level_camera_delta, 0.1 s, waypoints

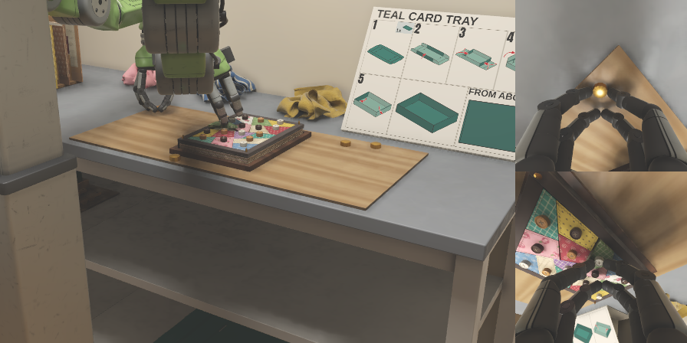R -59 410 1388, 35 94 6, -25 4 97, 10, tips 18 -16 147, 18 11 146, -18 7 146, -18 -6 146. L -248 453 1599, 3 99 -15, 98 0 21, 21, tips 18 16 146, 18 -21 147, -18 -8 147, -18 8 147. Base. Camera 476, 0 37 93, 100 0 0

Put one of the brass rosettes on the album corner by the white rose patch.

R501500500500500500490t500502499i500497499m500498499r500502499 L500502500500500500484t500498499i500504499m500503498r500497498 B500500500
